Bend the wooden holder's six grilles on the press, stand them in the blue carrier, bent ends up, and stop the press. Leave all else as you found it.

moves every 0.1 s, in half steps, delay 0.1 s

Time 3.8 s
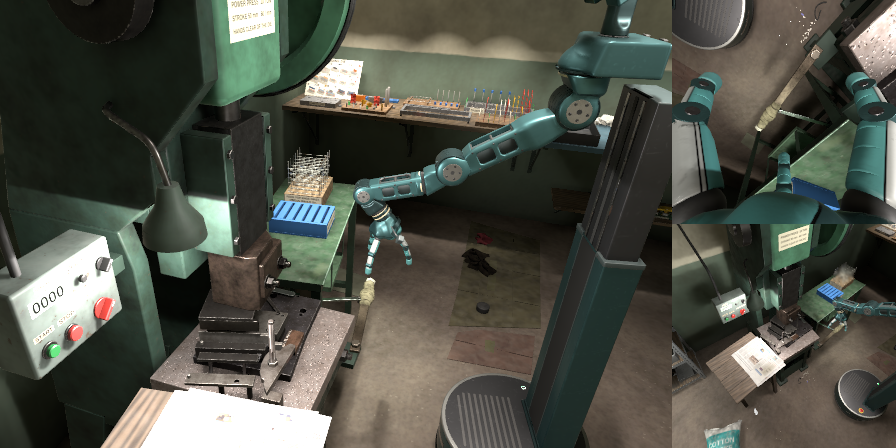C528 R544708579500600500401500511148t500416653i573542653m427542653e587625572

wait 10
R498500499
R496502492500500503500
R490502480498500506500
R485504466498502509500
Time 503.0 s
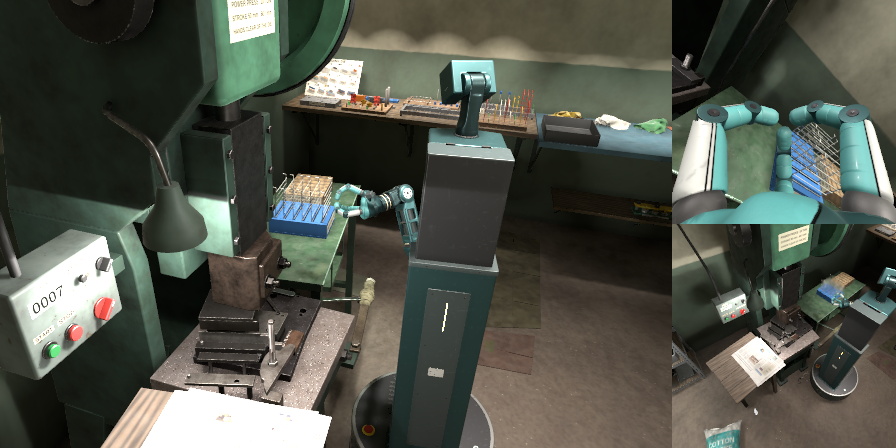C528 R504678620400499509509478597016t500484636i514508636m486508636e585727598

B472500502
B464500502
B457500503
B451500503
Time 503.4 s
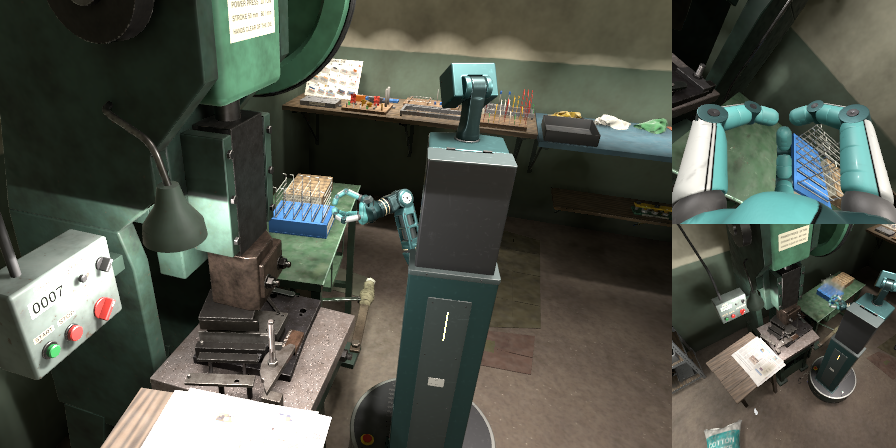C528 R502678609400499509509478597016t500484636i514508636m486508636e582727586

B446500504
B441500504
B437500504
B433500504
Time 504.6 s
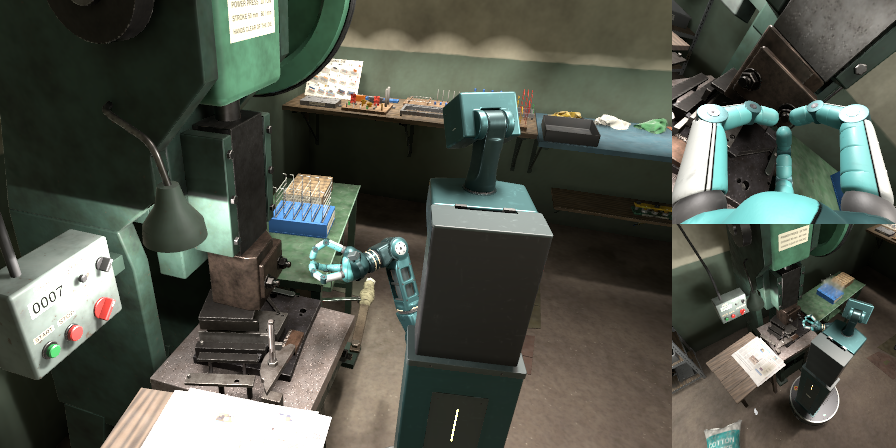C528 R487678523400499506506478597016t500484636i514508636m486508636e568727504

B445500504
B450500503
B457500503
B464500503
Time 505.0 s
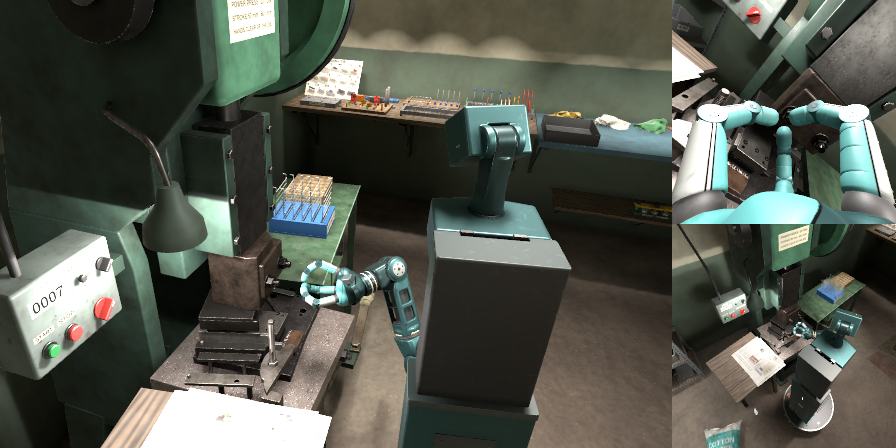C528 R483678497400499505505478597016t500484636i514508636m486508636e565727479

B471500502
B478500501
R500500503 B486500501
hold
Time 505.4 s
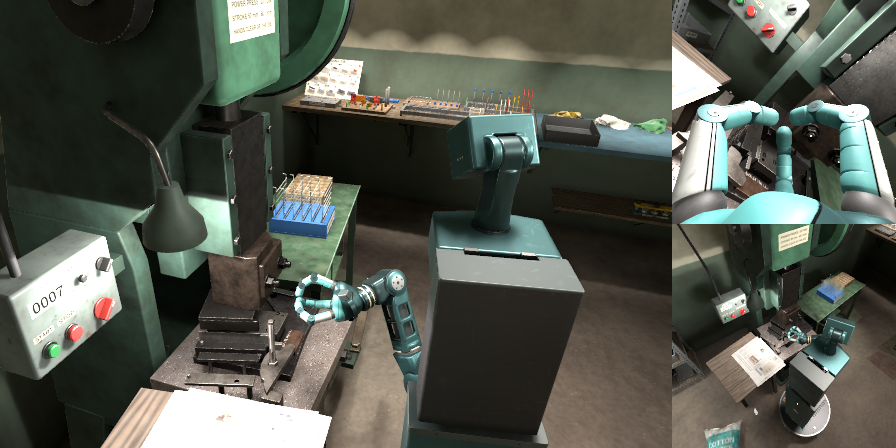C528 R481678483400499504504478597016t500484636i514508636m486508636e563727466

hold
hold
hold
hold
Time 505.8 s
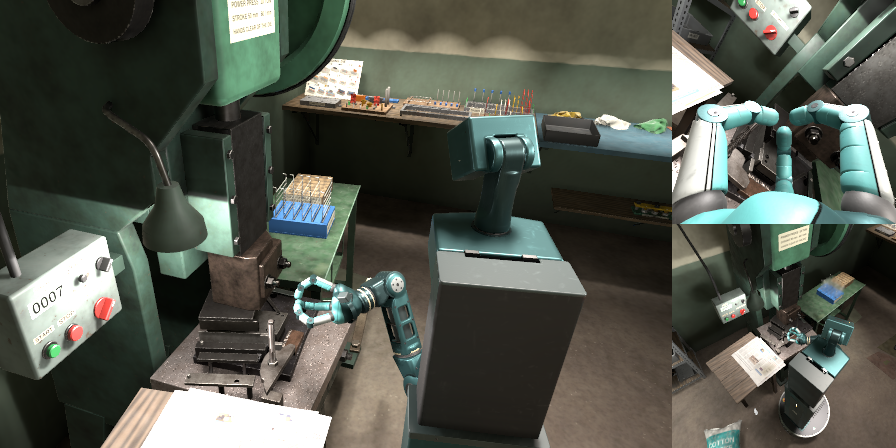C528 R481678482400499504504478598016t500484636i514508636m486508636e563727465

hold
hold
hold
hold
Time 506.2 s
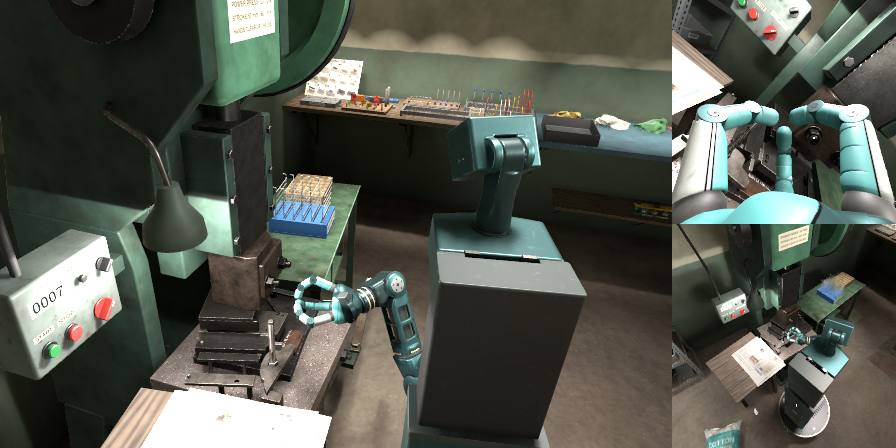C528 R481678482400499504504478597016t500484636i514508636m486508636e563727465

R484496495t500501500i499500500m501499500
R463494490503500500500t500505500i496498500m504498500
R432488481506498499500
R405482474508498499500t500504500i496498500m504497500
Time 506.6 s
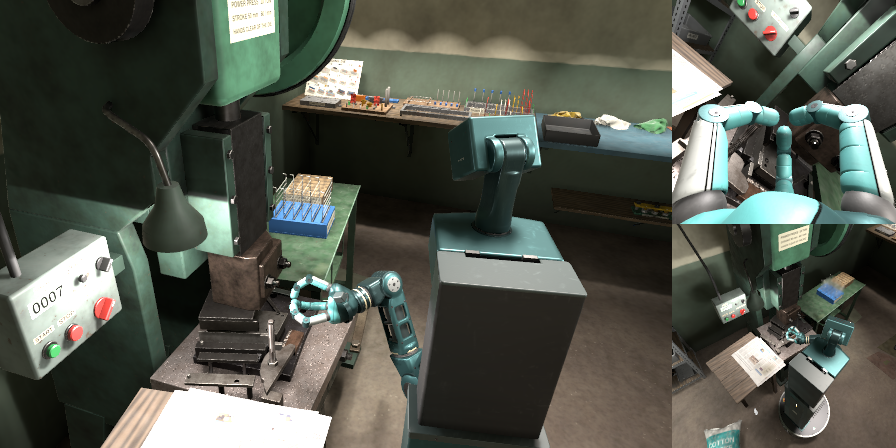C528 R477678481400500504504477597013t500486636i513507636m487507636e560727465

R386482465508500499500t500504500i496498500m504497500
R380482457508502499500t500504500i496498500m504497500
R378482449510504497500t500504500i496497500m504497500
R379484445510506497500t500504500i496497500m504498500
